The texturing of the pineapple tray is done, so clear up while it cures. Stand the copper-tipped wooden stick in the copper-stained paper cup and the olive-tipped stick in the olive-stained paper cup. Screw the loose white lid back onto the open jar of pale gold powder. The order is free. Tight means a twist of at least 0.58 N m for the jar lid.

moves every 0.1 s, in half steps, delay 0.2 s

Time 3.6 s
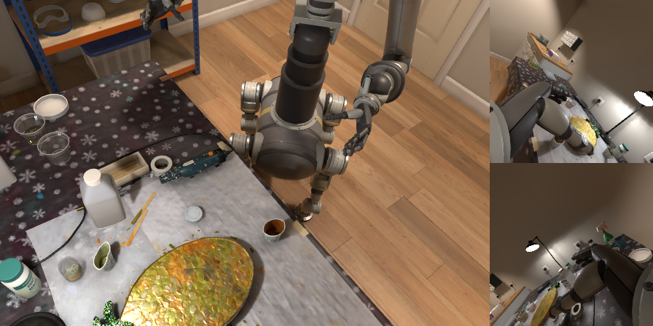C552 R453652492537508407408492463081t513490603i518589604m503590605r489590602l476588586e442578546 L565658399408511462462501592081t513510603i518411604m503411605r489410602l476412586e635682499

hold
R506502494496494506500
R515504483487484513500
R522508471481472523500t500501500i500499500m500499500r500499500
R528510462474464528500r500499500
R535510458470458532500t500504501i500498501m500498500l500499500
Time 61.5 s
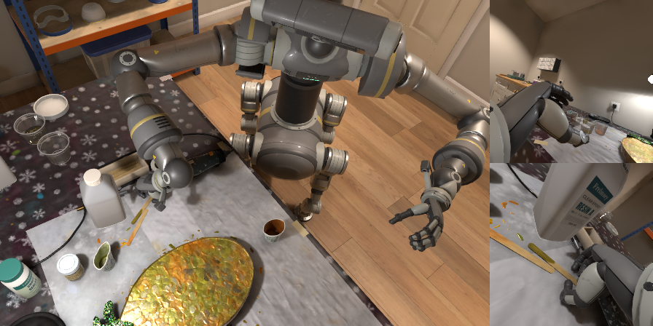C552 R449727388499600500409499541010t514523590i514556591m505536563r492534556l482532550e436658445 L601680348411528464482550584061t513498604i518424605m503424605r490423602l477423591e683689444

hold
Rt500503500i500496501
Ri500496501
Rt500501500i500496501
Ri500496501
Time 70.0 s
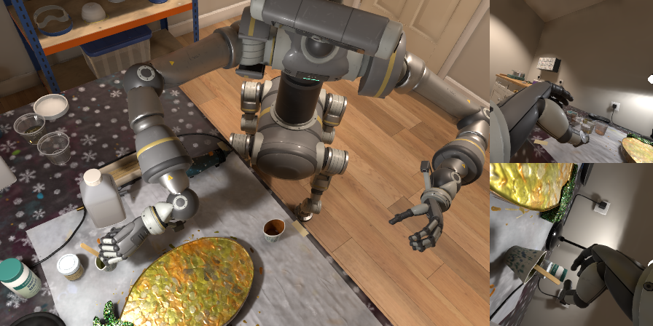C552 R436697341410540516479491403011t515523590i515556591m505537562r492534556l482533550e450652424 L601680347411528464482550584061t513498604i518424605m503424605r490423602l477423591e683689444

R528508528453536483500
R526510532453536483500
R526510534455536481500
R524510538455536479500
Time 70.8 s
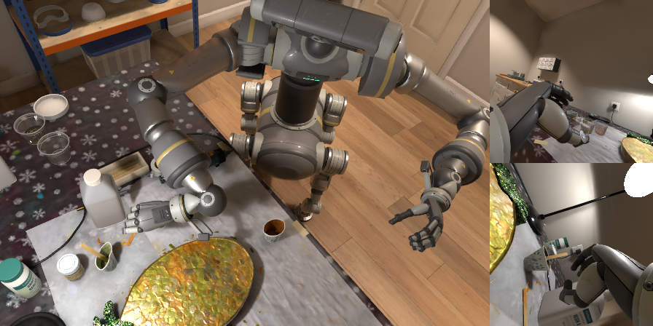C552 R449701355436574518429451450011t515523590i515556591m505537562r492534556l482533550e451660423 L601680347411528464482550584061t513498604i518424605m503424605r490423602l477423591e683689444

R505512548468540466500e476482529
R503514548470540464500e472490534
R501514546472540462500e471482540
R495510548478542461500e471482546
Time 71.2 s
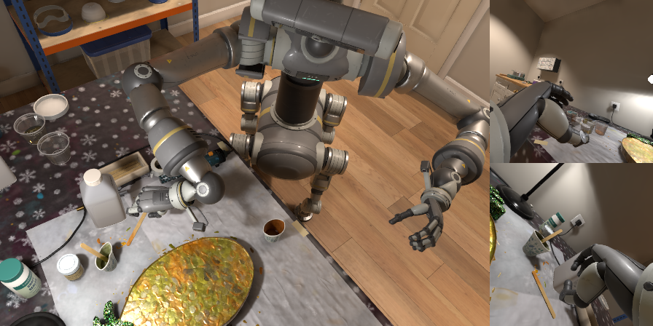C552 R452704365459591511409461485011t515523590i515556591m505537562r492534556l482533550e448653426 L601680348411528464482550584061t513498604i518424605m503424605r490423602l477423591e683689444

R487518545484540461500e469496550
R482536539488534463500
R480546527494522474500
R481542515497510488500
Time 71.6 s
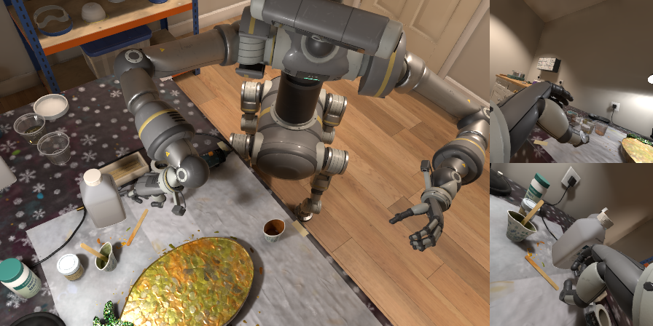C552 R452708374489599503402488518011t515523590i515556591m505537562r492534556l482533550e441650436 L601680348411528464482550584061t513498604i518424605m503424605r490423602l477423591e683689444

R488530505
R494518502
hold
hold
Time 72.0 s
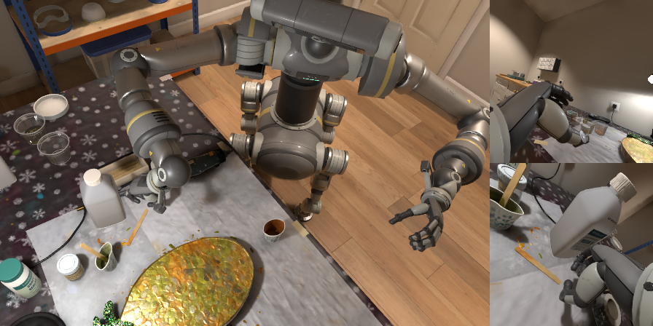C552 R449716378501600500404501529011t515523590i515556591m505537562r492534556l482533550e438654441 L601680347411528464482550584061t513498604i518424605m503424605r490423602l477423591e683689444

hold
R498518496500500502500
R494536496
R494542498
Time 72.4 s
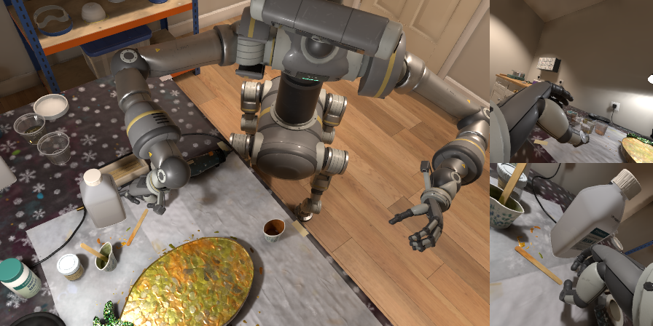C552 R448717378501600500404501529011t515523590i515556591m505537562r492534556l482533550e438655441 L601680347411528464482550584061t513498604i518424605m503424605r490423602l477423591e683689444

R496534498
R500526498
R500522500e504502492
R500514500
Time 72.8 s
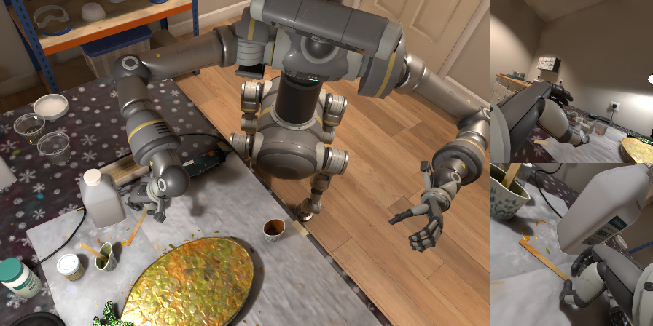C552 R447725377500600500404500529011t515523590i515556591m505537562r492534556l482533550e439658440 L601680347411528464482550584061t513498604i518424605m503424605r490423602l477423591e683689444

hold
Ri499500501
Rt500501500i499499501
Rt500504501i500496501
hold
Rt500504500i500496501
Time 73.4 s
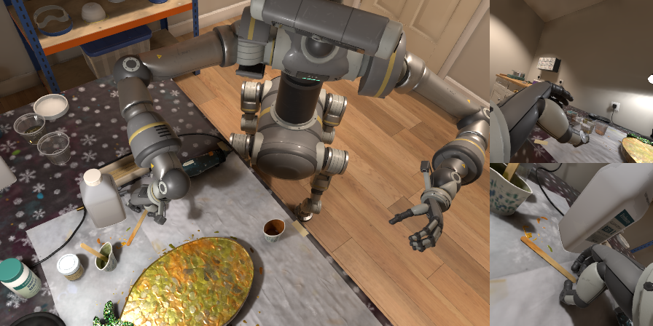C552 R447727377500600500404500529010t514523590i515556591m505537562r492534556l482533550e439658439 L601681347411528464482550584061t513498604i518424605m503424605r490423602l477423591e683689444

Ri500496501
Ri500496501
Rt500501500i500496501
Rt500502501i500496501
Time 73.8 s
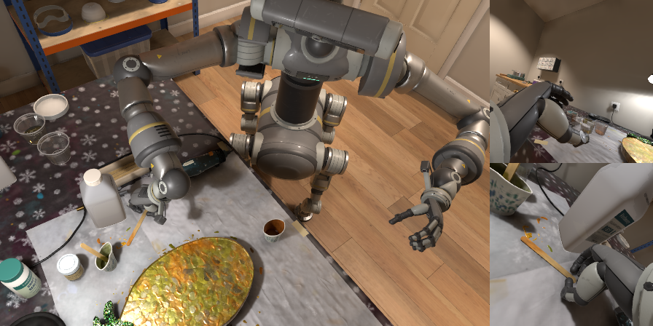C552 R447727377500600500404500529004t515527590i515551591m505537562r492534556l482533550e439658439 L601681347411528464482550584061t513498604i518424605m503424605r490423602l477423591e683689444

Rt500503500i500496500
Rt500501500
Rt500501499i500498499
Rt501504498i501496498m500500498r500500498l500501499
Rt501506497i501494497m500500497l501500498
R502498500r500500497l501500498
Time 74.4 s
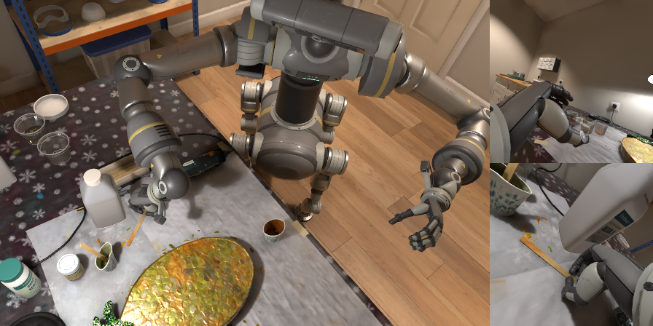C552 R447727377500600500404500529001t514529590i515547591m505537562r492534555l482533549e439658439 L601681348411528464482550584061t513498604i518424605m503424605r490423602l477423591e683689444

R500488500t501507497m500500497l501501498
R500478500r500500498l501500498
R500470502i501494497m500500497r500500498l500500498
R500466500
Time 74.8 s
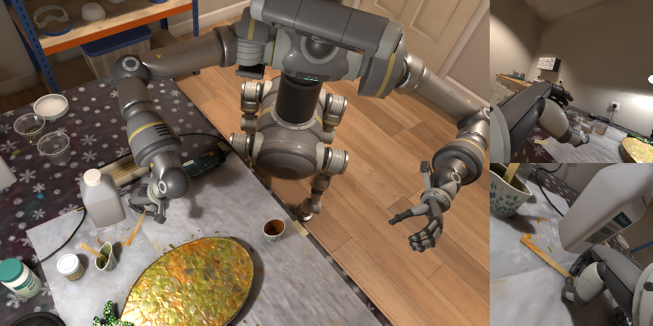C552 R447726377500600500404500529001t515529591i515547591m505537559r492534552l482533547e439658439 L601681347411528464482550584061t513498604i518424605m503424605r490423602l477423591e683689444

R500464500m500500497r500500498l500500498
R500476500
Rm500500498r500500498l500501498
hold
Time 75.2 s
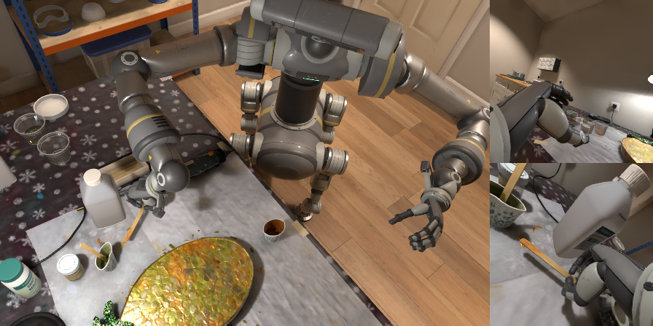C552 R447718378500600500404500529000t515529591i515547592m505537555r492534550l482533544e438655441 L601680347411528464482550584061t513498604i518424605m503424605r490423602l477423591e683689444

Rm500501498r500501498
R502496500
R506480498
R514462497502496504500
R533460492507482510500e511478481
